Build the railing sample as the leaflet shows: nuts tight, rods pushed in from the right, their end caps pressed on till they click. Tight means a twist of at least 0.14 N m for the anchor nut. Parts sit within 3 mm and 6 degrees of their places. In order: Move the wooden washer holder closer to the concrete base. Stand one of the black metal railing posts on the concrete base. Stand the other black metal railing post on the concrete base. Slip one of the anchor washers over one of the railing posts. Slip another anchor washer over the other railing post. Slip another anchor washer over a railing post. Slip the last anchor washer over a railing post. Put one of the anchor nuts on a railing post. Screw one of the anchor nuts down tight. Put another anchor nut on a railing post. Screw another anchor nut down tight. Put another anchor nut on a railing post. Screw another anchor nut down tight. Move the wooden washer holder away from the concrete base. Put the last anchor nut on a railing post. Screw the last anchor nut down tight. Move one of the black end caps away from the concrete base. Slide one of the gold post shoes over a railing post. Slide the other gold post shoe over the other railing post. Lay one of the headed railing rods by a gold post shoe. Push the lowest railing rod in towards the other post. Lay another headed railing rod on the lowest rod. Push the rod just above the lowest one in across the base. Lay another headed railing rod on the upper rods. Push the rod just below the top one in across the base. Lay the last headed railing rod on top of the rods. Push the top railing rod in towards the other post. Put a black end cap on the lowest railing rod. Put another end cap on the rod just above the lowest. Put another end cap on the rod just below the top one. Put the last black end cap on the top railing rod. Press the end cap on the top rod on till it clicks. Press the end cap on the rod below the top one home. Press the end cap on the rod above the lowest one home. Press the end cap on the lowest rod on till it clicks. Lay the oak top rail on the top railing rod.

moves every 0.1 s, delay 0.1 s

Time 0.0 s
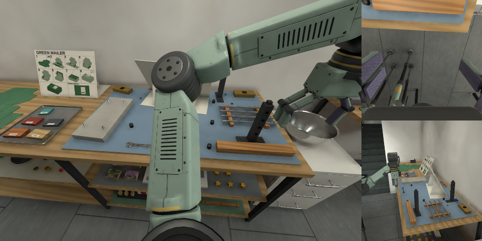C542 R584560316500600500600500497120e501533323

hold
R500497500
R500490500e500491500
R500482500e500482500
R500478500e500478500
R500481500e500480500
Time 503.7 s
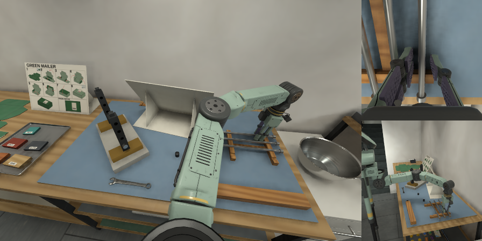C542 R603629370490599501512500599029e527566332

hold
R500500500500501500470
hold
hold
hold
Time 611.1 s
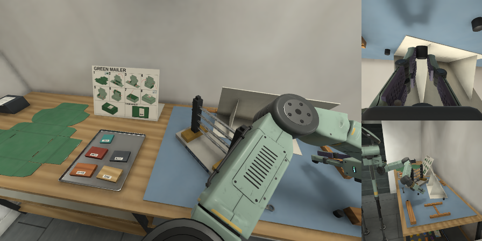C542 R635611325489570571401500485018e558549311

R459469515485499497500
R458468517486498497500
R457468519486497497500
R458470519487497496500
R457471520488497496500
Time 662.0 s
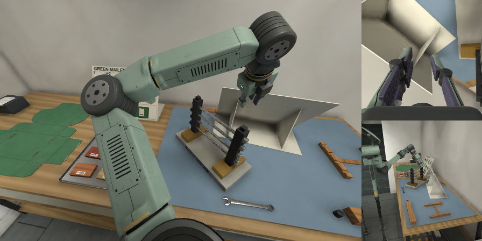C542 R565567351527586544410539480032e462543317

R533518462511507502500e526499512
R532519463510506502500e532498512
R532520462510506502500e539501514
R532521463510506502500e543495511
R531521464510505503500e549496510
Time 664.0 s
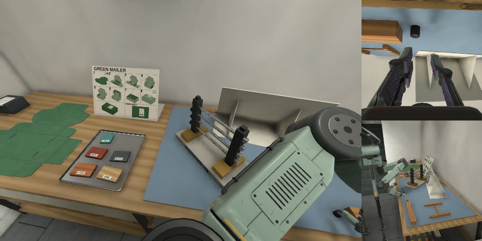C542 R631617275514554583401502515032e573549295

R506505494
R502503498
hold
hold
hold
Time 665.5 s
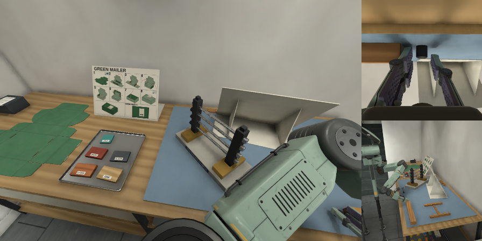C542 R635628282513553584401500515032e576554293

R500500500500500500468
hold
hold
hold
hold
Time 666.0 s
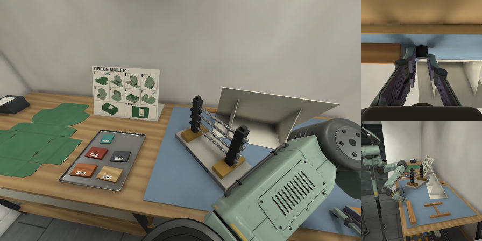C542 R635628282513553584401500515019e576554293

hold
hold
hold
hold
hold
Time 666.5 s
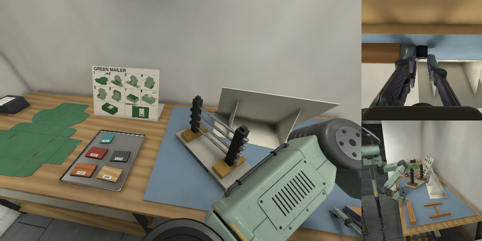C542 R635628282513553584401500515019e576554293

R499492500
R498484502499500500500
R492477508495499497500
R486474514490499494500
R481473520486499493500
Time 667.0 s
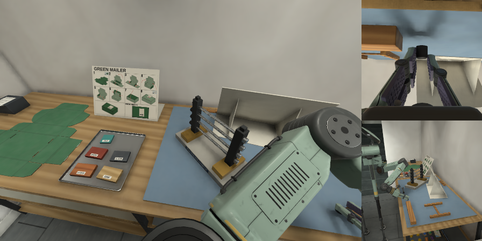C542 R632621284515557581401504515018e572550296

R478475522485499492500
R476475524484498491500e444493542
R476475524484498491500e442503541
R475475526484498492500e438503536
R473474528484497492500e435502529
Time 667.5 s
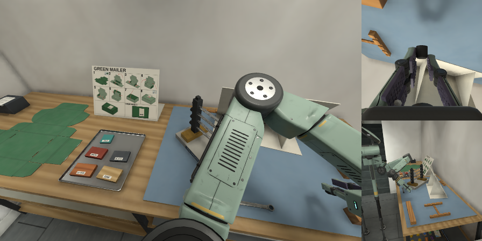C542 R620606296524575562403524509018e544543317

R472474529485496492500e434506524
R470472531485496493500
R469472531485496493500
R468472532485496493500
R469473532486496494500
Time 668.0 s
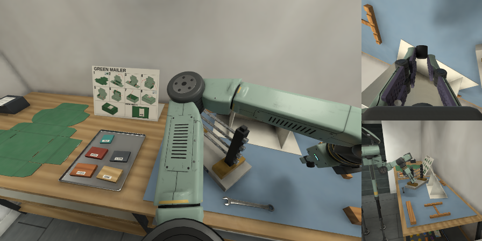C542 R605593311531585542407537495018e508547330

R468474533487495495500
R468476532489495496500
R468477532489496496500e462509494
R467477534489496497500
R467478534490496497500
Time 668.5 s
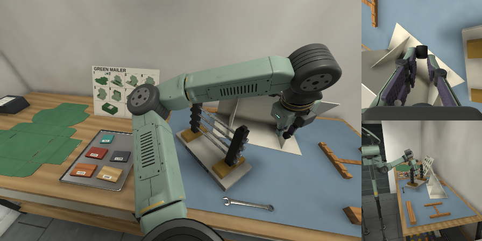C542 R586577330539590522413543476018e481555329

R467480534491496497500
R466481535491496497500
R465483534492496497500
R464484535492497498500
R464486536493497498500e491505497
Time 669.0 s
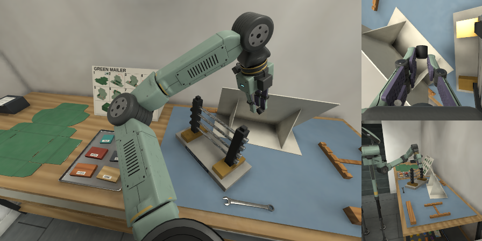C542 R567566349543590509418543463018e467560326

R464488536493497498500e492503497
R463491536493498498500e489495493
R463493535493499498500e488485490
R462496536494498498500e492489493
R462500536494498498500e496490495
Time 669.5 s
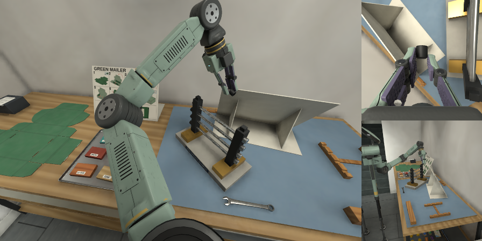C542 R546561369547588497421541454018e461558322

R462506535494499499500e499492497
R461509534494500499500e504495501
R463515531494500498500e504496501
R462521529493500498500e506500502
R464528522493501498500e505505504
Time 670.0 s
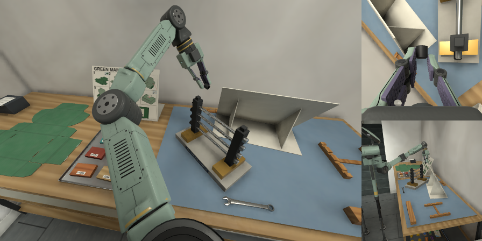C542 R525565387551585487423538448018e461555322

R466534515493501498500e501509503
R473534503494501498500e491514499
R481529492495502499500
R489520486496502499500e482510492
R496511486497501499500e484502490
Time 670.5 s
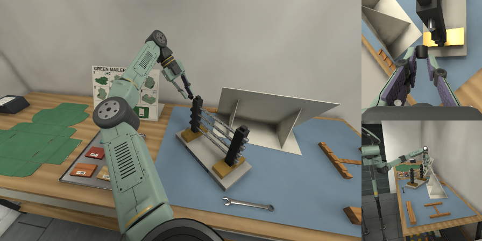C542 R510582390554581475423535446018e459561322

R498504490e490499495
R499501496e497500499
Re500500501
hold
hold
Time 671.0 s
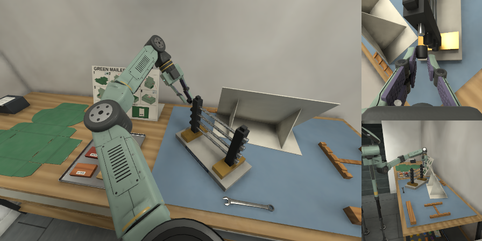C542 R509584387554580474423534446018e454562319

hold
R502498496
R504495491
R505495490499499501500
R505497492
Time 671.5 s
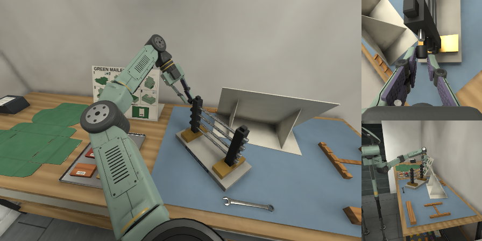C542 R510582384554580474423534446018e453561318

R503499496
R501499498
hold
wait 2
R501501499
R502501498
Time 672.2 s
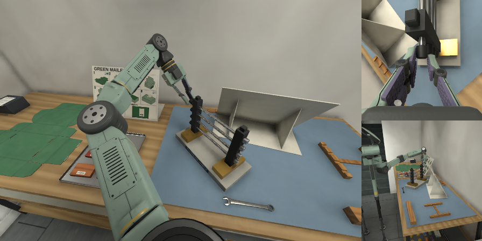C542 R512582382554580473423533445018e452561317

hold
R501500499
hold
R501501499
hold
